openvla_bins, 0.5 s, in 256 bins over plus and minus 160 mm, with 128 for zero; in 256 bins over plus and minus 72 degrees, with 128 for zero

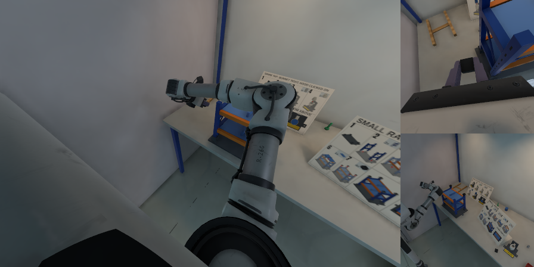R 24 -166 721, 56 6 83, 69 51 -51, 28. Base. Head 32 46. Camera 640, 0 -70 -72

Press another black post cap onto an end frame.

164 105 56 128 121 122 2 128 128 128 128 128
